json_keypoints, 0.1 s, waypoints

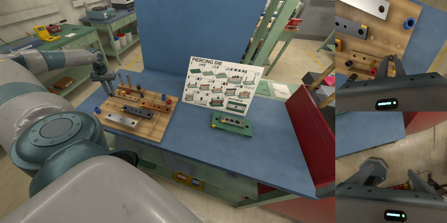R 439 -282 233, 0 0 -100, 0 -100 0, 128. L 347 779 74, 0 0 -100, -75 66 0, 21. Base. Head 42 48. Camera 112 55 641, 49 44 -75, 67 -74 0
{"right": {"points": [438.9, -281.4, 353.4, 438.7, -207.6, 233.3, 438.7, -355.6, 233.5]}, "left": {"points": [347.0, 778.4, 193.6, 331.8, 792.2, 73.7, 362.3, 765.3, 73.6]}, "base": [0.0, 0.0, 0.000], "head": [0.734, 0.844]}

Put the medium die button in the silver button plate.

{"right": {"points": [438.9, -281.7, 353.2, 438.8, -207.7, 233.2, 438.8, -355.7, 233.2]}, "left": {"points": [356.7, 755.9, 220.4, 349.2, 762.9, 100.5, 364.0, 749.4, 100.4]}, "base": [-0.1, 0.1, 0.001]}
